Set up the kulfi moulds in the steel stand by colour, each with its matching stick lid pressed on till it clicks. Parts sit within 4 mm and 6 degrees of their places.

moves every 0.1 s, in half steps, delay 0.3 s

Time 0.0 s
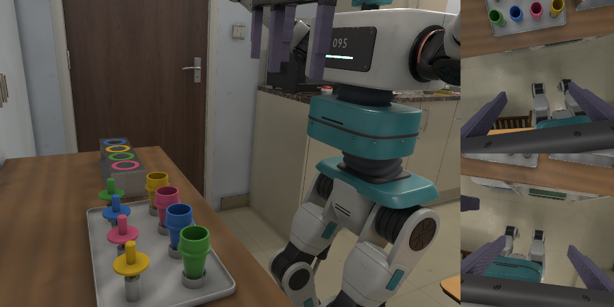C517 R521506466500600500457500590128e497453536 L528511413500600500457500590128e579457359

hold
B502500504
B505500514
B511500527
B516501540
L500502497 B521501551
R500500497 B524501560
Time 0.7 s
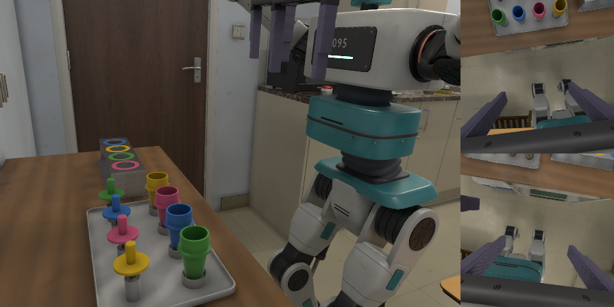C517 R520506462500600500453500588128e492453530 L529511409500600500453500588128e582457357

L501500498 B527501567
B529502572
B530502574
R501500498 B529502572
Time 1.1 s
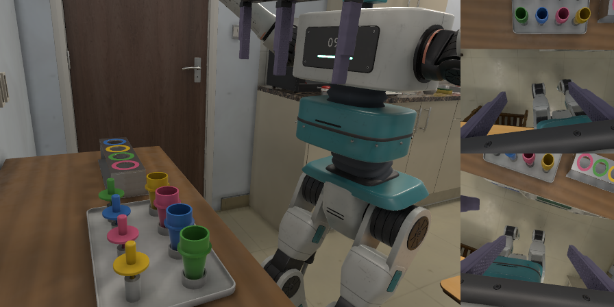C517 R514506443500600500438500578128e476453505 L533511392500600500438500578128e595457351

B527502568
B525502563
B522501555
B517501544
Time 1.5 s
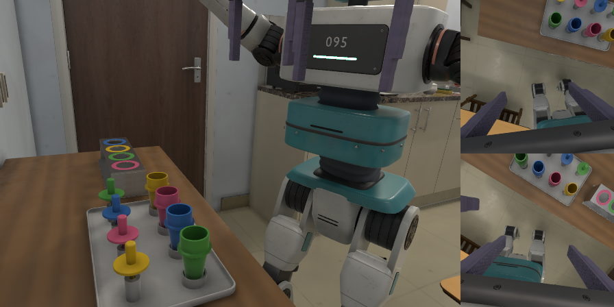C517 R513506418500600500422500563128e461453471 L543511373500600500422500563128e612457347

B512501532
B507500519
L499500502
R498500503
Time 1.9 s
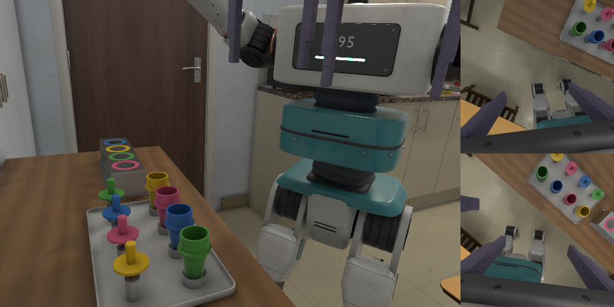C517 R515506403500600500414500551128e456453448 L551511363500600500414500551128e623457346

hold
hold
hold
hold
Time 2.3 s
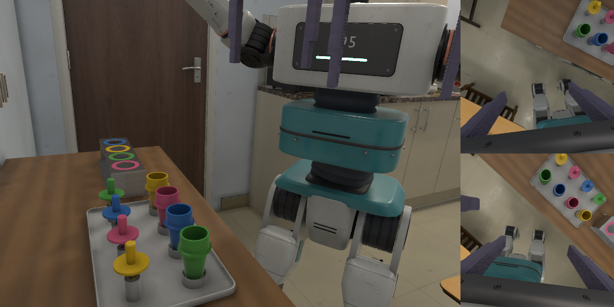C517 R515506403500600500413500550128e456453446 L551511363500600500413500550128e624457347

hold
R484526488500508500460
R466552475500518500460
R455568467500524500460
R450574463500528500460
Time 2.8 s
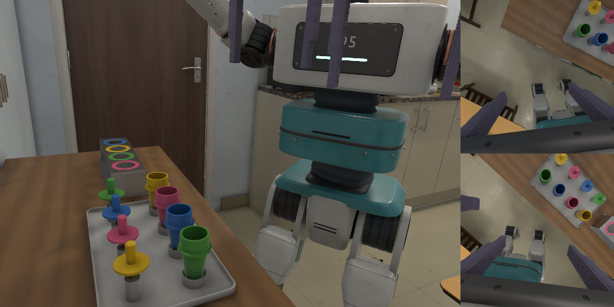C517 R515507402500600500414500551128e455454446 L551511362500600500413500550128e624457347

R448578462500530500464
R448578462500532500500e482532501
R448578462499532502500
R450576463499532502500
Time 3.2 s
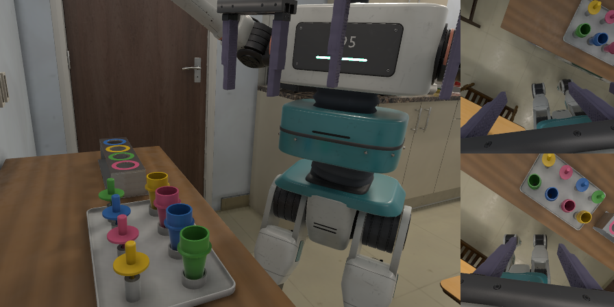C517 R505522395500600501425500566067e450463446 L551511362500600500413500550128e624457347

R448576462497532500500
R448576462497532500500
R450576463499530502500
R452574465499528502500e495530486
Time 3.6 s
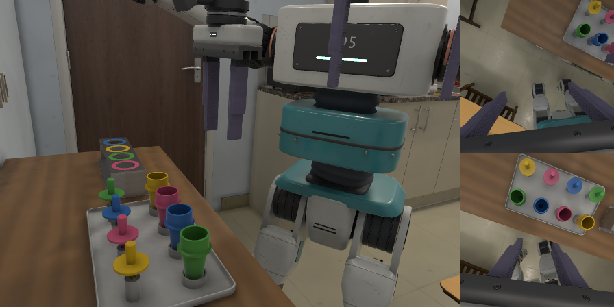C517 R493540386500600501444499583060e446470445 L551511362500600500413500550128e624457347

R458564469499524502500e497526488
R468546476499520502500e497522490
R482524487498512499500e499512494
Re499502502
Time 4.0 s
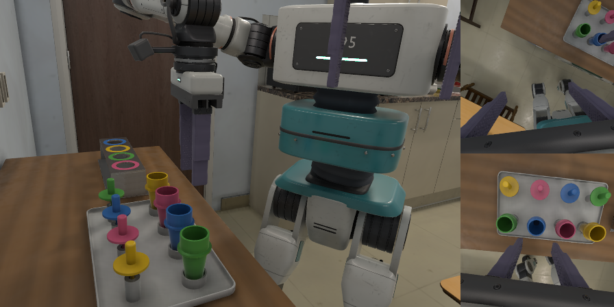C517 R482557378500600501464499593060e445478442 L551511362500600500413500550128e624457347

hold
hold
hold
hold
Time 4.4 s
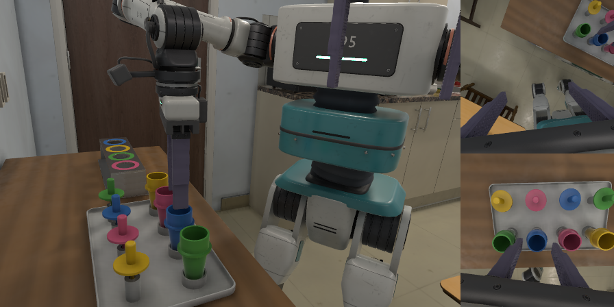C517 R479561376500600500471500596060e445479441 L551511362500600500413500550128e624457347

R503528500
R503552500
R500552500
R500536500
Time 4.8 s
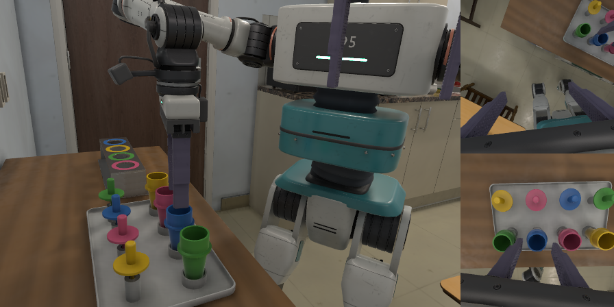C517 R479563376500600500471500596060e445480441 L551511362500600500413500550128e624457347

R500520500
hold
hold
hold
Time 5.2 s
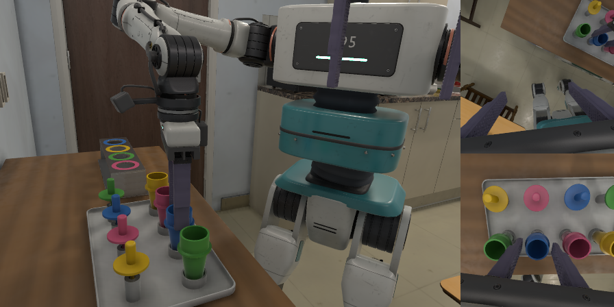C517 R480572376500600500471500596060e444484439 L551511362500600500413500550128e624457347

R500498500499500502481
hold
hold
hold
hold
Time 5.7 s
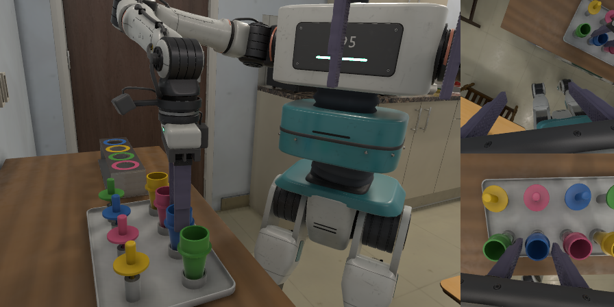C517 R480572376500600500471500596060e444484439 L551511362500600500413500550128e624457347

hold
R500482500
R500446500501500498497e502474507
R495418506500500500497e503460517
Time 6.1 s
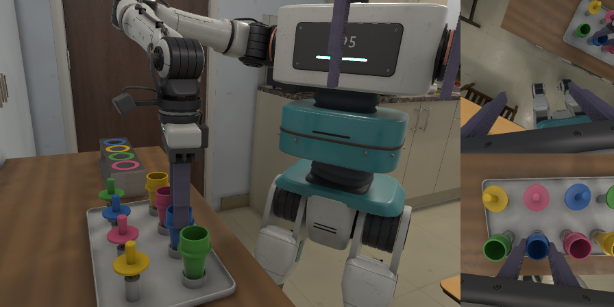C517 R480572376500600500471500596043e444484439 L551511362500600500413500550128e624457347

R490404517e499456532
R478410536
R463428560
R452454579
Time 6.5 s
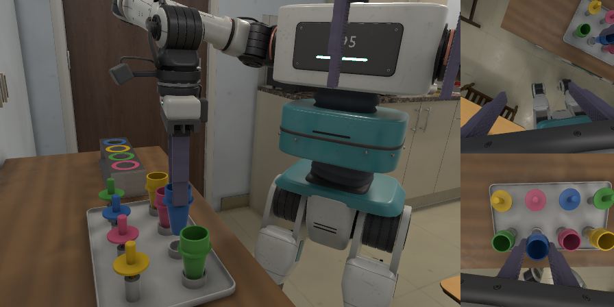C517 R478556377500600499471500596043e444477444 L551511362500600500413500550128e624457347

R445476589
R443492592
R443500595e489526606
R443504595
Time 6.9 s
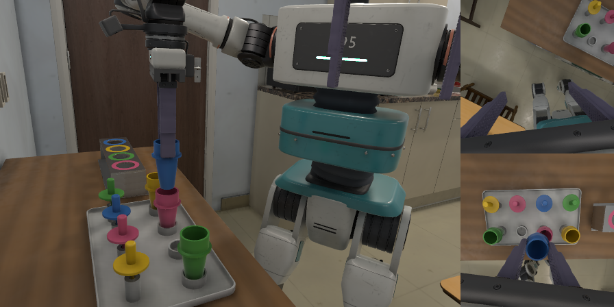C517 R469544393500600499471501596043e439476463 L551511362500600500413500550128e624457347

R441504593
R441504593
R441502593
R441502593
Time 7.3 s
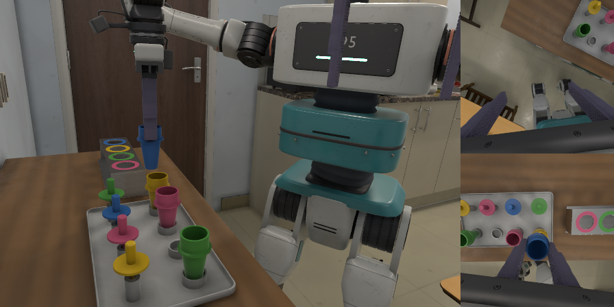C517 R456544414500600499471501596043e438484488 L551511362500600500413500550128e624457347

R443502595
R443502595
R440502595
R440504595
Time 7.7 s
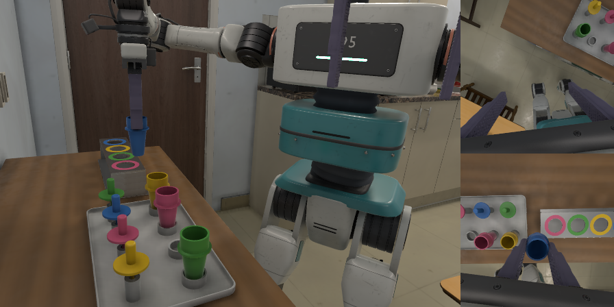C517 R444545435500600499471501596043e444497508 L551511362500600500413500550128e624457347

R441504593
R441502593e540518544
R440502595e540496544
R440502595e540482544
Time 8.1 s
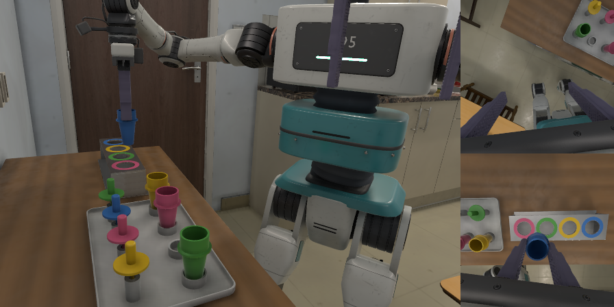C517 R431545455500600498471502596043e453508521 L551511362500600500413500550128e624457347

R440502595e534474535
R445500586e529472528
R455500571e522468521
R470500548e513474512
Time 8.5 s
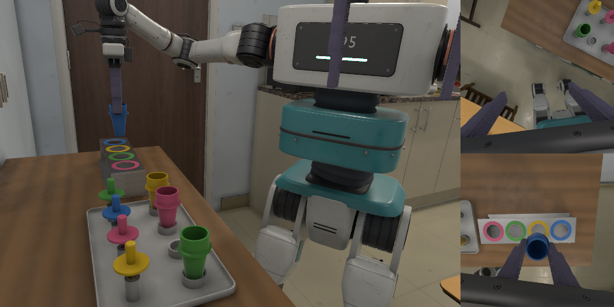C517 R418545476501600499471501596043e462505531 L551511362500600500413500550128e624457347

R486500519e507484508
hold
R500500500502502501500
hold
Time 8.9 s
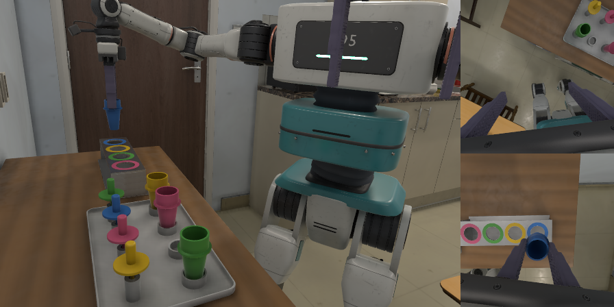C517 R412546486500600499471501596043e466500534 L551511362500600500413500550128e624457347

R500500500502500501500
hold
hold
R501530498e508488506
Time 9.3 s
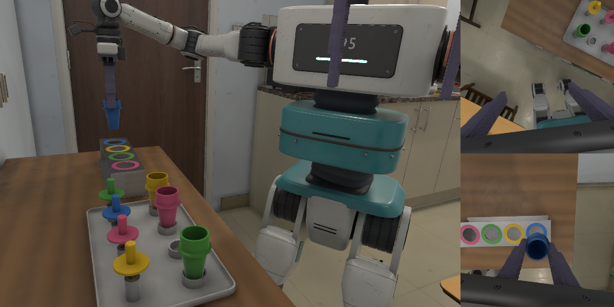C517 R412546486499600500471500596043e466500534 L551511362500600500413500550128e624457347

R502560497e513484509
R503576500e510492510
R501578498e507500508
R500568500e504502505
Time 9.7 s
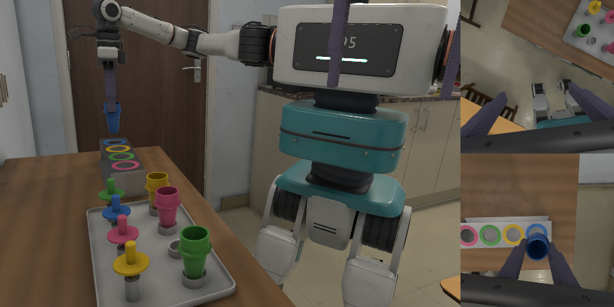C517 R412552486499600500471499596043e467498535 L551511362500600500413500550128e624457347

R500556500e500502503
R500540500e499502502
R500526500e499502502
R500514500
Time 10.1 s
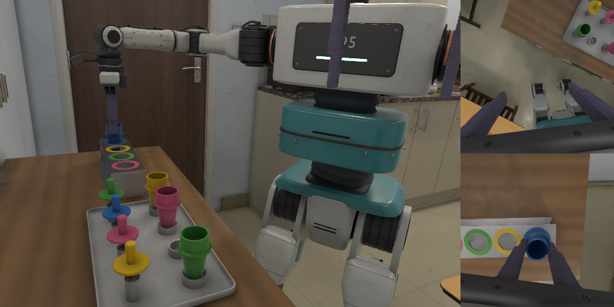C517 R412567486500600500471500596043e468498536 L551511362500600500413500550128e624457347

R500504500
hold
hold
R500500500500500500517
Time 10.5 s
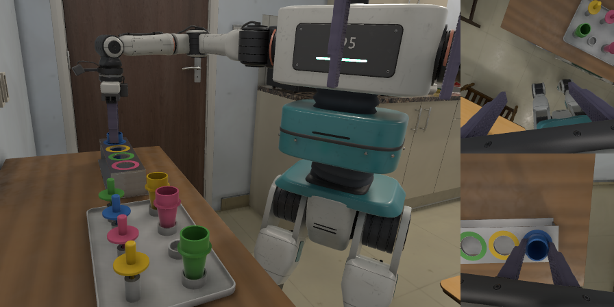C517 R412571486499600500471500596043e468498536 L551511362500600500413500550128e624457347

hold
hold
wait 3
R504482495
R508454489
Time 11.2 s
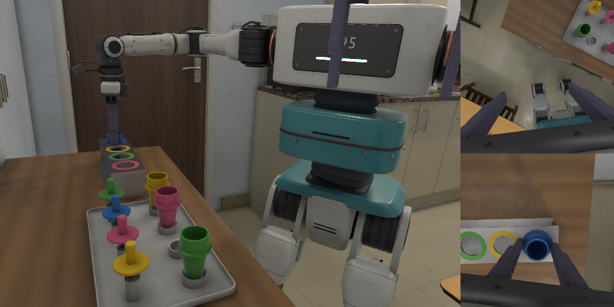C517 R412571486499600500471500596060e468498536 L551511362500600500413500550128e624457347

R521446468
R539458440
R552476419e473502483
R555492414e469506475
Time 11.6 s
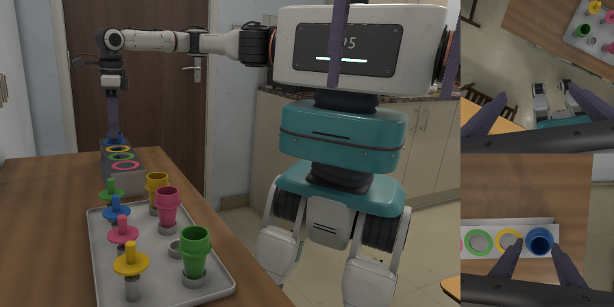C517 R414563482499600500471500596060e468498536 L551511362500600500413500550128e624457347

R557500415e465502470
R558502414e460498463
R557502413e455500457
R557502413
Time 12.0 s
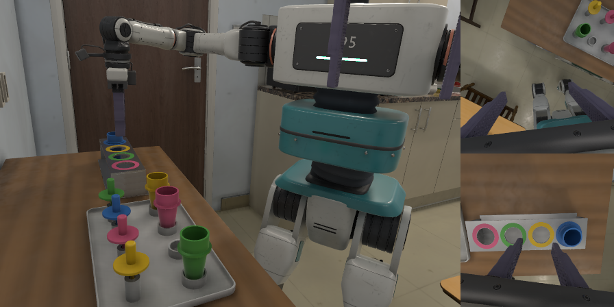C517 R427560464499600501471499596060e462498531 L551511362500600500413500550128e624457347

R557502415
R557500415
R557500413
R557502413
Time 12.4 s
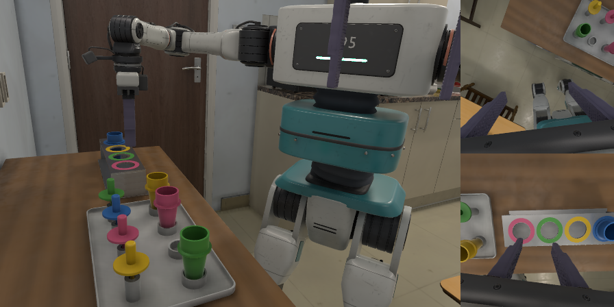C517 R439561445499600501471499596060e451498519 L551511362500600500413500550128e624457347

R555502414
R557500415e464498404
R551500423e472496413
R542502436497500498500e482498427
